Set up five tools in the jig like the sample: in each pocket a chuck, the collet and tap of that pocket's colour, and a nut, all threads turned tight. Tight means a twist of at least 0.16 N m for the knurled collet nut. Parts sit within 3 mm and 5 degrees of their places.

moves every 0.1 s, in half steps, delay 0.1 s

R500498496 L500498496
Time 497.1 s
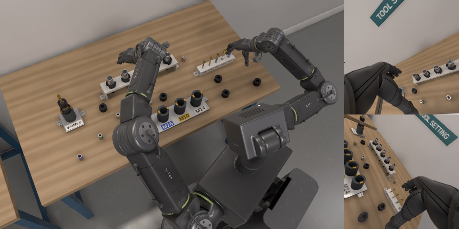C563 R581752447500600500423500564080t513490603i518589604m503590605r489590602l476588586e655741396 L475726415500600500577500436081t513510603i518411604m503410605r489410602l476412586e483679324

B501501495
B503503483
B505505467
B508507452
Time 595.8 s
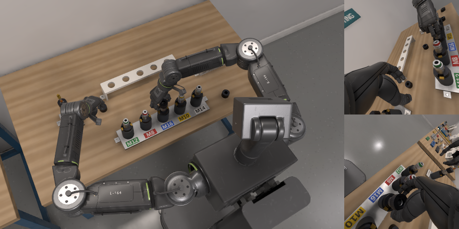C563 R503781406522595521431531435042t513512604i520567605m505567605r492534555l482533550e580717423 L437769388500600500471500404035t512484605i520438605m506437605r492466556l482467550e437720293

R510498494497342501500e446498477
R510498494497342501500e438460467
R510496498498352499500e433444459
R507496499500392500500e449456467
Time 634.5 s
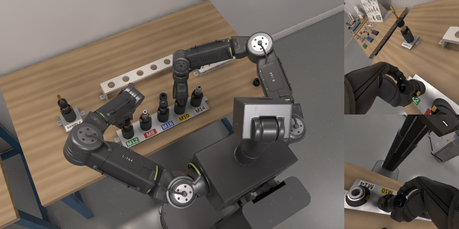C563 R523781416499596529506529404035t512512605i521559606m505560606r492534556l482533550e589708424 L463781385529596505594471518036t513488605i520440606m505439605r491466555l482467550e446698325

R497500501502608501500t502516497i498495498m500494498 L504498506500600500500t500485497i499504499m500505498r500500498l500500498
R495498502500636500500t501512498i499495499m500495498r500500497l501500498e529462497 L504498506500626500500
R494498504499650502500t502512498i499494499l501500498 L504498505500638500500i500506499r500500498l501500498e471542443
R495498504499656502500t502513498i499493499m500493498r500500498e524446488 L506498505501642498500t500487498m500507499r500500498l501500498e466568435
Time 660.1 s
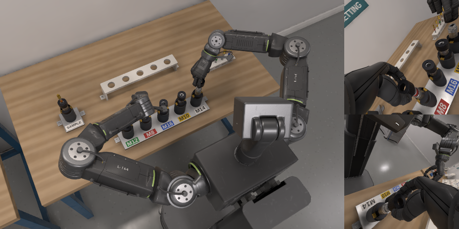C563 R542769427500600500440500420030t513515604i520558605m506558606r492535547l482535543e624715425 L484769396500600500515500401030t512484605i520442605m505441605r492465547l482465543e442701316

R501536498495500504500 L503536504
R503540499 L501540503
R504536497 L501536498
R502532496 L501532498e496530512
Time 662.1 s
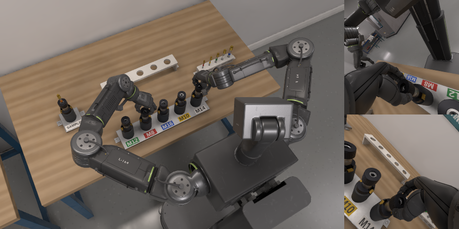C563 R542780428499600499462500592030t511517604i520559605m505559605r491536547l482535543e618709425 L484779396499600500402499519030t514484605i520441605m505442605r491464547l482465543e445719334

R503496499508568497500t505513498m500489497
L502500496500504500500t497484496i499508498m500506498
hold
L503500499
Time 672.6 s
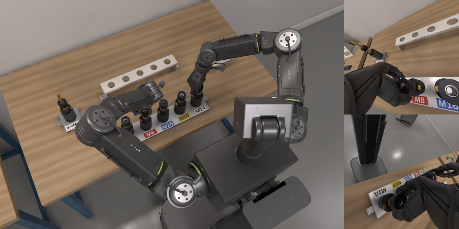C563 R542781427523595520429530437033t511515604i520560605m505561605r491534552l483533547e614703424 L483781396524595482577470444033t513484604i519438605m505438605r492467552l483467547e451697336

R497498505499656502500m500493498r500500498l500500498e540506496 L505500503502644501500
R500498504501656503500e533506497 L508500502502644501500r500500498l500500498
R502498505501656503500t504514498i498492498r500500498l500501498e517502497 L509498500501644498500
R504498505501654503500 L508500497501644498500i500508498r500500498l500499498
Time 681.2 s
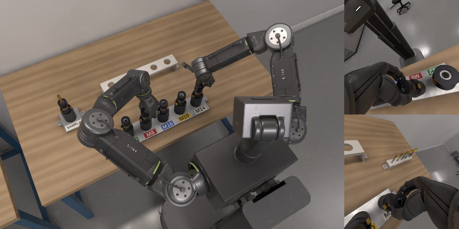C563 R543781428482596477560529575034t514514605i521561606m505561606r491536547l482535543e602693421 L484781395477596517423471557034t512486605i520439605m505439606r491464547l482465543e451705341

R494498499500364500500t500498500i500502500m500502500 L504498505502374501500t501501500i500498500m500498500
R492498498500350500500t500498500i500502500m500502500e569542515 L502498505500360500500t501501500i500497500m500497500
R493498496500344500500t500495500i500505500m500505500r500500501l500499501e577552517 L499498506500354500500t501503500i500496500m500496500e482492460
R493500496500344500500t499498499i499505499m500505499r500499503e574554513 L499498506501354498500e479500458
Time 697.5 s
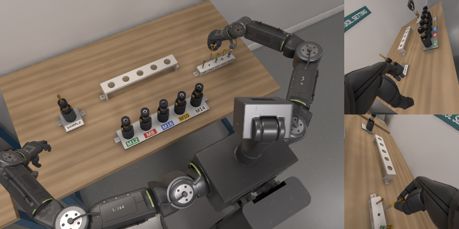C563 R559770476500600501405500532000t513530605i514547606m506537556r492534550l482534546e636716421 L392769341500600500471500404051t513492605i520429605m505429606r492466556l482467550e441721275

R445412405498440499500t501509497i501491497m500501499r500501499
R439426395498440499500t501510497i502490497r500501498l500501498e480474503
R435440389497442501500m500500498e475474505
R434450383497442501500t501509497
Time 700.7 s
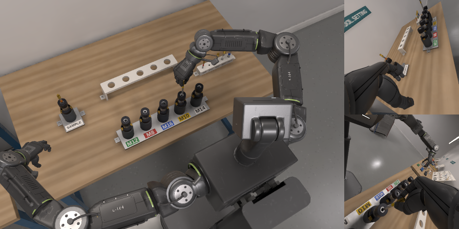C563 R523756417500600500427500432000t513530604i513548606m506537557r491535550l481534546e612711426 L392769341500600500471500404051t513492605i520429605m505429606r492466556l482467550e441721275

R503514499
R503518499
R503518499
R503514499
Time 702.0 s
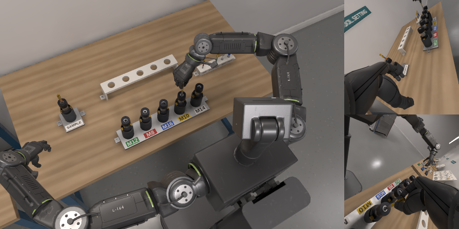C563 R523761417500600500427500432000t513530604i513548606m506537557r491535550l481534546e612713427 L392769341500600500471500404051t513492605i520429605m505429606r492466556l482467550e441721275

hold
R503504499
R503508499
R504514500
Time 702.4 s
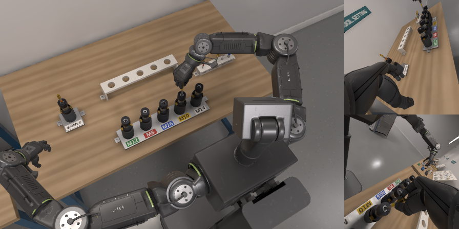C563 R523761417500600500427500432000t512530604i513548606m506537557r491535551l482534546e612713427 L392769341500600500471500404051t513492605i520429605m505429606r492466556l482467550e441721275

R507518499t502506499
R507522499
R507526499
R504526500
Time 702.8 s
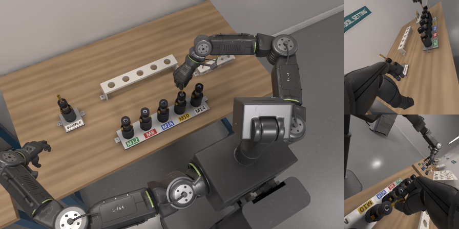C563 R523764417500600500427500432000t513530605i513548606m506537557r491535551l482534546e612715427 L392769341500600500471500404051t513492605i520429605m505429606r492466556l482467550e441721275

R504524500e497506501
R504518500
R504514500
hold
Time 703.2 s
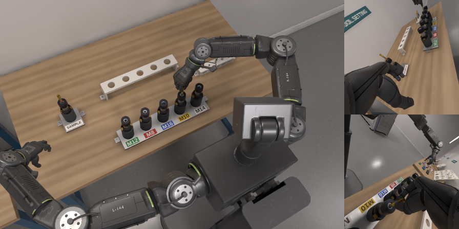C563 R523768417500600500427500432000t513530605i513548606m506537557r491535551l482534546e612716427 L392769341500600500471500404051t513492605i520429605m505429606r492466556l482467550e441721275

R503504499
hold
hold
hold
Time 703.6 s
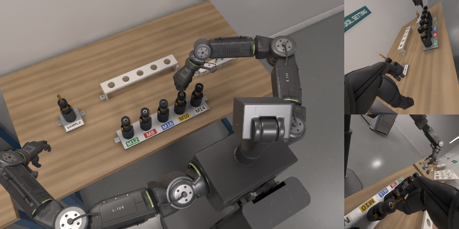C563 R523769417500600500427500432000t513530605i513548606m506537557r491535551l482534546e612716427 L392769341500600500471500404051t513492605i520429605m505429606r492466556l482467550e441721275

R503498499500498500500t500505499i501496499
Rt500502500i500498500
R503496499t500499500i500501500
R503492499500500500500t500498500
R504470497t500498499i500502499
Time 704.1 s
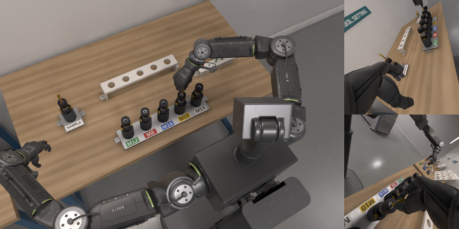C563 R523769417500600500428500431001t513529605i513549606m506537557r491535551l482534546e612716427 L392769341500600500471500404051t513492605i520429605m505429606r492466556l482467550e441721275

R507448504500504500500t500498500i499503500
R525436526500516500500t500495500i499506500m500500501r500500501l500500501
R546436555500530500500t500490500i499511500m500499503r500500502e550468490
R567452581500540500500t500489500i500511500m500499503l500499503
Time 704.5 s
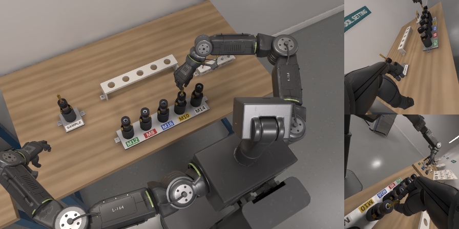C563 R525761419500600500424500435007t513525605i513553606m506537557r491535551l482534546e616713426 L392769341500600500471500404051t513492605i520429605m505429606r492466556l482467550e441721275

R577466595500546500500m500499503r500500502
R583480602500548500500t500496500
R583490605500548500500m500500502r500500501l501500501
R585496606500548500500r500500501e561502482
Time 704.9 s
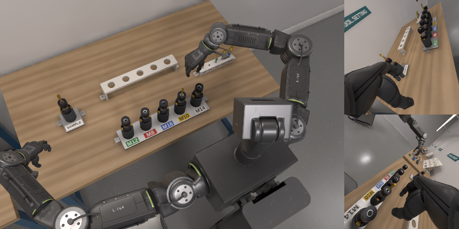C563 R537756434500600500410500456020t513516605i513562606m506536561r491535554l482533549e628712424 L392769341500600500471500404051t513492605i520429605m505429606r492466556l482467550e441721275

R585500606500548500500l500500501e557502480
R585504606500550500500r500499501l500500501e548500482
R585510606501550498500
R585516606501550498500
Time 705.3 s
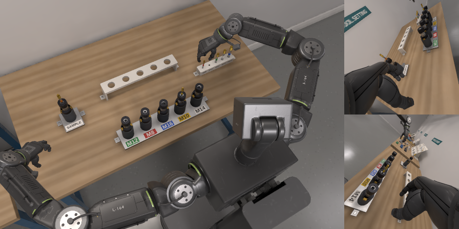C563 R550756452499600499402499482021t513516605i513563606m506536562r491534555l482533550e637712421 L392769341500600500471500404051t513492605i520429605m505429606r492466556l482467550e441721275

R583520605503548499500
R583526602503548499500
R583532602503548499500
R582540600501550498500e504512500
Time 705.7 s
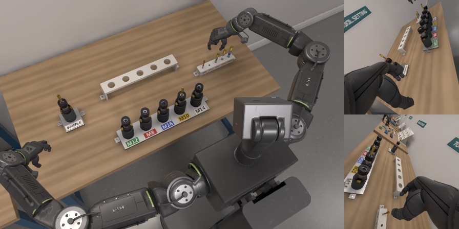C563 R563760469500600499400500509021t513516605i513563606m506536562r491534555l482533550e641715419 L392769341500600500471500404051t513492605i520429605m505429606r492466556l482467550e441721275

R579550596503550499500
R572566588503550499500
R562580576503548499500
R546584555503540499500
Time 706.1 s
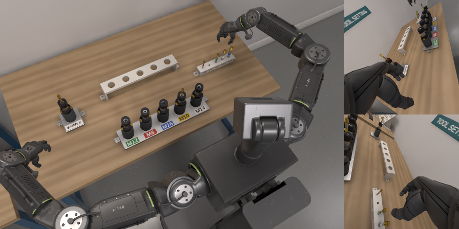C563 R575768485500600499407500536021t513516605i513563606m506536562r491534555l482533550e641718419 L392769341500600500471500404051t513492605i520429605m505429606r492466556l482467550e441721275

R529578535503532499500
R514560516503520499500
R504542505
R503526499
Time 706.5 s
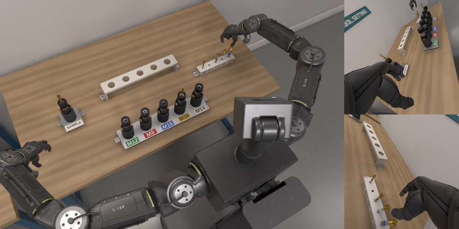C563 R580780491500600500414500552021t513516605i513563606m506536562r491534555l482533550e641722420 L392769341500600500471500404051t513492605i520429605m505429606r492466556l482467550e441721275

hold
R501506498
hold
hold
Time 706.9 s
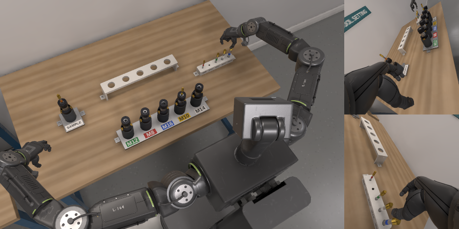C563 R580783491500600500415500552021t513516605i513563606m506536562r491534555l482533550e640723420 L392769341500600500471500404051t513492605i520429605m505429606r492466556l482467550e441721275

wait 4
R499498497
hold
hold
hold
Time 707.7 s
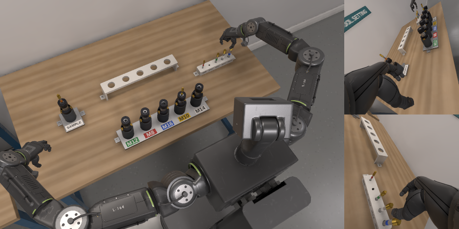C563 R579783491500600500415500552021t513516605i513563606m506536562r491534555l482533550e640723420 L392769341500600500471500404051t513492605i520429605m505429606r492466556l482467550e441721275

hold
R501514498t500502500i500498500
R501530498t500507499i500493499l500500499e490508506
R501546498t500503500i500497500l501500500e488514505
R500552500t500503499i500496499e482518509
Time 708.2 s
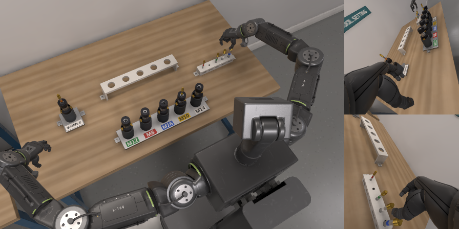C563 R579786491500600500415500552015t513519604i513559605m506536562r491534555l482533550e639724420 L392769341500600500471500404051t513492605i520429605m505429606r492466556l482467550e441721275

R501550498t501507499i501493499m500500498r500500498l500501499
R501544498t500501500i499500500m500500501r500500501l500501500
R502530496t500499501i500502501r500500501l500500501
R503518499l500500501
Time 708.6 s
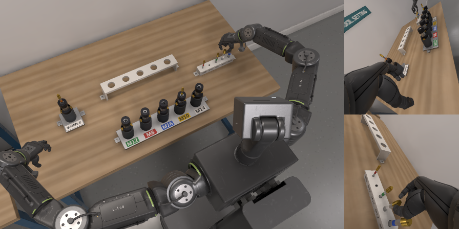C563 R579794491500600500415500552010t513523604i513556605m506536562r491534555l482533550e638727421 L392769341500600500471500404051t513492605i520429605m505429606r492466556l482467550e441721275

Ri500502500
R501502498t500499500
hold
hold
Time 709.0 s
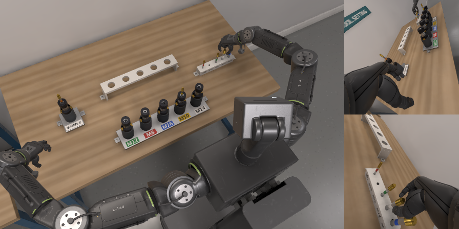C563 R579795491500600500415500552014t513520605i513559605m506536563r491534556l482533550e637727421 L392769341500600500471500404051t513492605i520429605m505429606r492466556l482467550e441721275

hold
hold
R504498497t500504500i500497500
R505498498t500506500i500495500
Rt500506500
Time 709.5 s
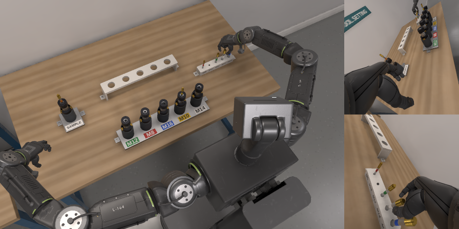C563 R579795491500600500415500552012t513522605i513557605m506536563r491534556l482533550e638727421 L392769341500600500471500404051t513492605i520429605m505429606r492466556l482467550e441721275

Rt500505500i500495500
Rt500505500i500495500
Rt500505500i501495500
Rt500505500i501495500
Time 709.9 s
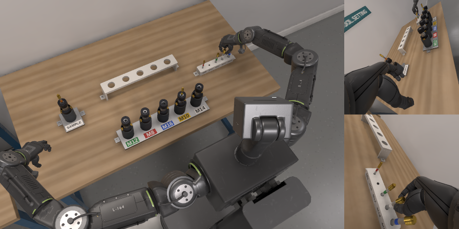C563 R579795491500600500415500552004t513528605i513552606m506536563r491534556l482533550e638727421 L392769341500600500471500404051t513492605i520429605m505429606r492466556l482467550e441721275

Rt500504499i501496499m500500499
R503500499t501508497i501492497m500500498r500500498l500500498
Rt501509497i501492497m500500497l501500498
Rt501511497i501490497r500500497
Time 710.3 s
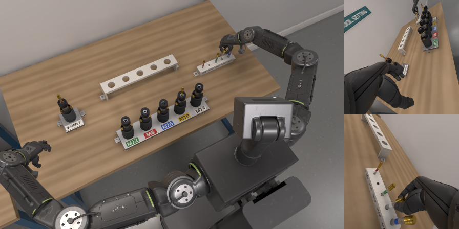C563 R579795491500600500415500552002t513529605i513550605m506536561r491534554l482533549e638727421 L392769341500600500471500404051t513492605i520429605m505429606r492466556l482467550e441721275

Rm500500497l501500498
Rt500507498i501493498r500500498
Rt500506498i501494498m500500497r500500498l500500498
hold
Rr500501499l500501499
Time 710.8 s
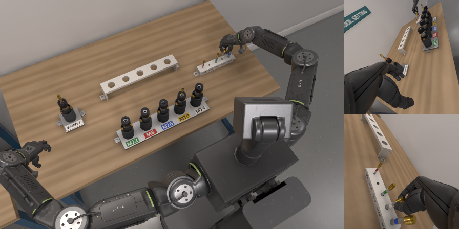C563 R579795491500600500415500552002t513529605i513550605m506537557r492534551l482534546e638727421 L392769341500600500471500404051t513492605i520429605m505429606r492466556l482467550e441721275

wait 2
R501492498
R501482498
R501466498
R502448496
R502418496499494502500
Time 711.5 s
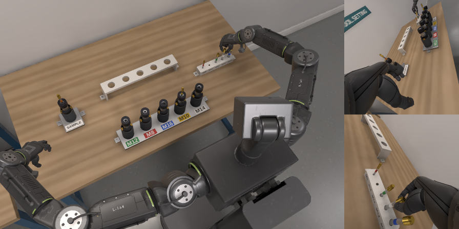C563 R579792491500600500415500552002t513529605i513550605m506536557r492534551l482534546e639726421 L392769341500600500471500404051t513492605i520429605m505429606r492466556l482467550e441721275

R499392493499486502500
R490376479500474500500t501507498i501493498e506456496
R481374463500464500500t501508498i501492498r500500499e504454497
R469382442498458499500t501509498m500501499r500501499l500500499
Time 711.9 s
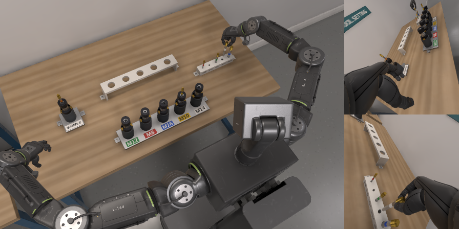C563 R578776489500600500410500544002t513529605i513550605m506536557r492535551l482534546e641719419 L392769341500600500471500404051t513492605i520429605m505429606r492466556l482467550e441721275

R458394423498454499500t501510497i501491497m500501498r500501498
R449410407498452499500i501490497l500500498
R443424397499452502500i502490497m500500498r500501498
R439438390499452502500
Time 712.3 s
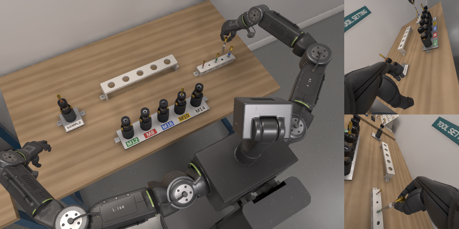C563 R571759477500600501402500521002t513529605i513550606m506538555r492535549l482534544e643714418 L392769341500600500471500404051t513492605i520429605m505429606r492466556l482467550e441721275

R437450385497452501500e496478498
R435460382498452499500
R433468381498452499500
R432476378497452501500
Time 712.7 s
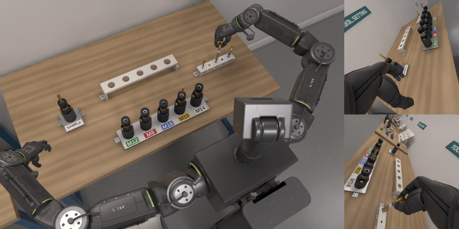C563 R561751459500600501400500495002t513529605i514550606m506537554r492536548l482534544e642711418 L392769341500600500471500404051t513492605i520429605m505429606r492466556l482467550e441721275

R432484378497452501500
R432492378497452501500e463488515
R433500381497454501500
R444512398497460501500
